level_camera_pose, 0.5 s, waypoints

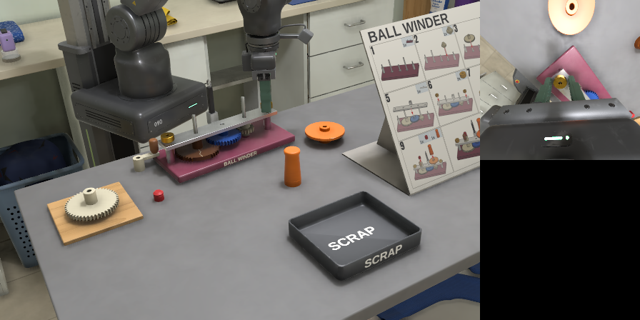R 24 462 1082, 0 100 0, -7 0 -100, 33. Camera 543, -3 48 87, 100 7 0
R506615521500600500493500400033

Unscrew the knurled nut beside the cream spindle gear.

R506615520500600500493500400000
